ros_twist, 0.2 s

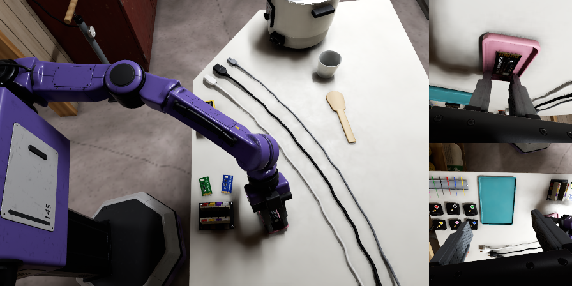R 416 -360 324, 0 0 -100, 0 100 0, 94. L 615 -171 25, 9 -58 -81, 99 10 5, 29. Camera 502 -287 726, 2 47 -88, 97 -22 -10

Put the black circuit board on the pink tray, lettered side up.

right_twist: {linear: {x: 0.000, y: 0.000, z: 0.000}, angular: {x: 0.00, y: 0.00, z: 0.00}}
right_gripper: {position: 0.094}
left_twist: {linear: {x: -0.015, y: 0.004, z: 0.104}, angular: {x: 0.00, y: 0.00, z: 0.00}}
left_gripper: {position: 0.029}
